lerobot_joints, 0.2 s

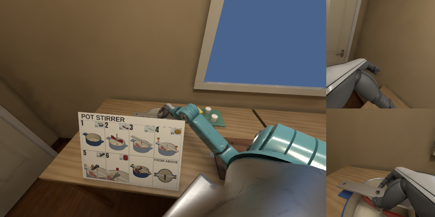R joints 1 27 10 121 23 -62 68, 498 -342 97, 51 49 -71, 69 -72 0, 15, tips 15 27 124, 15 68 125, 7 45 63. L joints 80 37 -20 103 71 -83 80, 531 160 523, 18 -88 -45, -98 -18 -3, 96, tips 15 12 123, 21 -106 124, 4 -106 125. Torso joints 358. Base. Head -40 40. Camera 117 -55 553, 58 -49 -64, -64 -76 0
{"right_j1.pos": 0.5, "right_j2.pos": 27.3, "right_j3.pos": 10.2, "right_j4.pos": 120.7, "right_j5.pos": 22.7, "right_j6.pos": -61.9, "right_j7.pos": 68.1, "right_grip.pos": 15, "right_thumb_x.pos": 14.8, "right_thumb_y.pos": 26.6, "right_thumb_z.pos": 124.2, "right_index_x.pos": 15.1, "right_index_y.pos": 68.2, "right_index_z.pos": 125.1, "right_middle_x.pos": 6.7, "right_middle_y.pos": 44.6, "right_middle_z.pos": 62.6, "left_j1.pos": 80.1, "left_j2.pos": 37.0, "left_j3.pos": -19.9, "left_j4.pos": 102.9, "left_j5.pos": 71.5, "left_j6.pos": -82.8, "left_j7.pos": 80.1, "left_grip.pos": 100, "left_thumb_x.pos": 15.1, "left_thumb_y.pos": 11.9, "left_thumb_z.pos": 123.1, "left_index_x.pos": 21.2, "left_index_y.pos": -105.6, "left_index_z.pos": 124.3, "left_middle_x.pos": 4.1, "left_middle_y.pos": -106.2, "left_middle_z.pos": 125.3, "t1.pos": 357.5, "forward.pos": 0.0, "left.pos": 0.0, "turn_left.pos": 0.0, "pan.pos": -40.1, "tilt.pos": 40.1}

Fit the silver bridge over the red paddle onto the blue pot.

{"right_j1.pos": 0.2, "right_j2.pos": 27.0, "right_j3.pos": 10.1, "right_j4.pos": 120.1, "right_j5.pos": 22.4, "right_j6.pos": -61.0, "right_j7.pos": 67.8, "right_grip.pos": 0, "right_thumb_x.pos": 16.4, "right_thumb_y.pos": 40.2, "right_thumb_z.pos": 120.3, "right_index_x.pos": 16.9, "right_index_y.pos": 54.4, "right_index_z.pos": 120.7, "right_middle_x.pos": 6.7, "right_middle_y.pos": 44.1, "right_middle_z.pos": 63.2, "left_j1.pos": 80.1, "left_j2.pos": 37.0, "left_j3.pos": -19.8, "left_j4.pos": 102.9, "left_j5.pos": 71.5, "left_j6.pos": -82.8, "left_j7.pos": 80.1, "left_grip.pos": 100, "left_thumb_x.pos": 15.1, "left_thumb_y.pos": 11.9, "left_thumb_z.pos": 123.1, "left_index_x.pos": 21.2, "left_index_y.pos": -105.6, "left_index_z.pos": 124.3, "left_middle_x.pos": 4.1, "left_middle_y.pos": -106.1, "left_middle_z.pos": 125.3, "t1.pos": 357.5, "forward.pos": 0.0, "left.pos": 0.0, "turn_left.pos": 0.0, "pan.pos": -40.1, "tilt.pos": 40.1}
